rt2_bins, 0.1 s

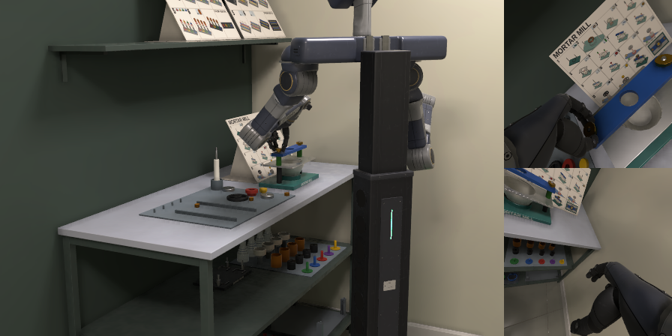R 355 -399 151, 0 0 -100, 100 0 0, 84, tips 15 -3 124, 23 96 125, 7 96 125, -10 40 66, -22 39 60. L 537 77 166, 1 -1 -100, -87 -50 0, 20, tips 15 -27 124, 23 -61 125, 6 -63 125, -10 -43 56, -22 -41 51. Base. Camera -1967 1197 644, 91 -36 -20, -37 -93 -1

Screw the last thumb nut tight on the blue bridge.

0 128 128 128 128 128 128 32 128 128 128 128 128 128 128 128 128 128 128 128 128 128 128 127 128 128 127 128 93 241 128 128 128 128 128 128 128 128 128 128 128 128 128 128 128 128 128 128
